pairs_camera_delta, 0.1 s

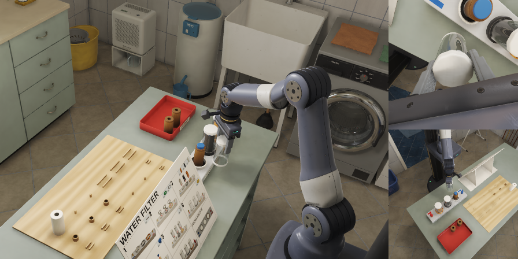R 106 54 1557, -11 76 64, -40 -62 68, 55. Base. Camera 1198, 10 -76 -64

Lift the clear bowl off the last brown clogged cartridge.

position x=+12 y=+27 z=+13 rotation rx=-0.8 ry=+5.8 rz=+4.7 grip=-10
